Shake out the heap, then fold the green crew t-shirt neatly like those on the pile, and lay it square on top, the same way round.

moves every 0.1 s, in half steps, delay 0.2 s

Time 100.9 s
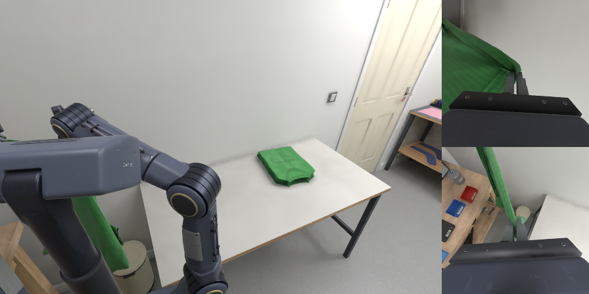C533 R387605386451578539562499579005e484584336 L305604419469567567450429548005e361596318

R493562489478506505500 L522562540495506504500
R493560489478504505500 L525558539
R493558489478504505500 L525558539498504503500
R495558490478504505500 L528558539495504504500
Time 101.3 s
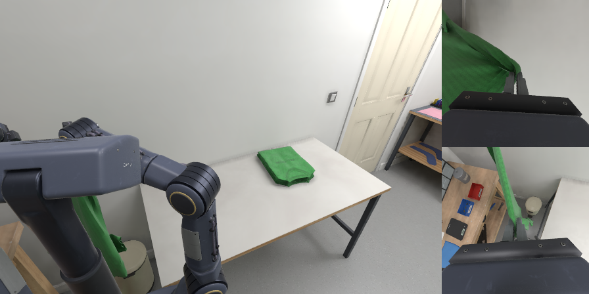C533 R384618383450582527565515574005e484584337 L307618427470569566453429553005e361597322

R496560491479506503500 L529558537495504504500
R496560491480506506500 L532558536496504502500
R496560491480506506500 L533558535498504503500
R496560491478504505500 L531560533496504502500
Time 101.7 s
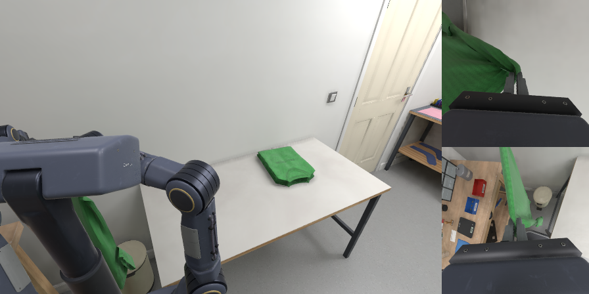C533 R382631381448584516567528568005e483584339 L312630435470570564456430556005e362599327

R498560492479504503500e483502508 L530560531495504504500
R500562493482504503500 L529562530495504504500
R500562493486504500500 L528562527496504502500
R500564496486504500500 L528564527497504501500
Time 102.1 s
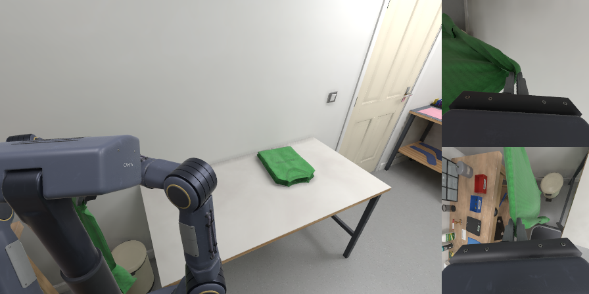C533 R380644380446584505569541560005e481584341 L318643443471572563459431559005e364601332

R498562496487502499500 L528564527496504502500
R499564497485502498500 L528566527494504501500
R498566499485502498500 L528564527494504501500
R498564499487502499500 L526562526496504502500
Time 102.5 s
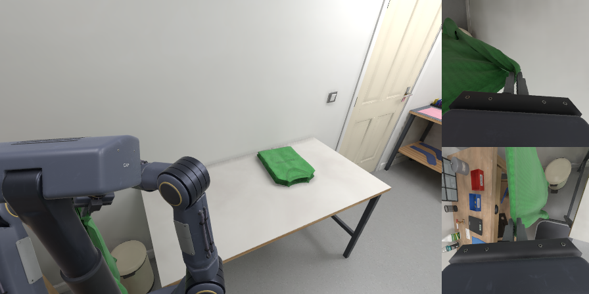C533 R380657379446584497570547554005e477585344 L324657449472573562461432563005e366605339

R498566499487504499500 L529564525496504502500
R498564499487504499500 L528564522496502502500
R497566501486502500500 L528566522496502502500
R496564502486502500500e460518534 L528564522496504502500
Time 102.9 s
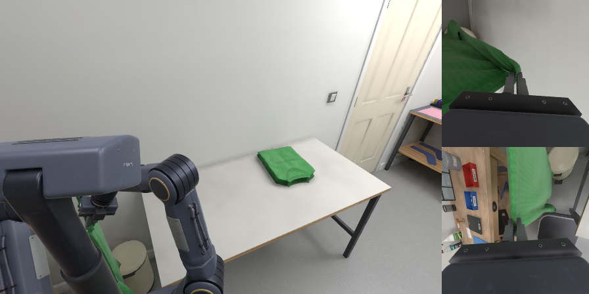C533 R379671379447584490572551547005e470587349 L329671455473575560463434566005e368610346

R498566503487502499500 L531564522496504500500
R496564502487504499500 L531564519496504500500
R498562503487504499500 L530564516496504502500
R499550502491502499500 L525552513496504502500
